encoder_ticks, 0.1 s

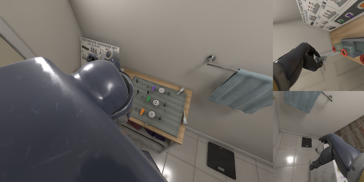R joints 50 34 -14 117 35 -115 -17, 412 -360 289, 0 0 -100, 100 9 0, 96, tips 15 -12 123, 21 106 124, 4 106 125, -13 107 122, -28 104 102. L joints 66 30 3 86 -55 -76 -17, 83 716 241, -84 15 -52, -18 -98 1, 6, tips 15 -33 124, 15 -62 125, 7 -45 63, -10 -42 56, -22 -42 51. Torso joints 668. Base. Head 58 53. Camera 72 63 720, 32 50 -80, 85 -53 0
2620,2436,1894,3378,2447,739,1856,96,15,-12,123,21,106,124,4,106,125,-13,107,122,-28,104,102,2799,2385,2081,3022,1422,1182,1857,6,15,-33,124,15,-62,125,7,-45,63,-10,-42,56,-22,-42,51,668,0,0,2048,2707,2656

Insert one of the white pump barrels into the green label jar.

2620,2436,1894,3378,2447,739,1856,96,15,-12,123,21,106,124,4,106,125,-13,107,122,-28,104,102,2854,2442,2070,2863,1326,1277,1908,0,16,-42,121,17,-53,123,7,-45,63,-10,-41,57,-21,-42,51,668,0,0,2048,2706,2656
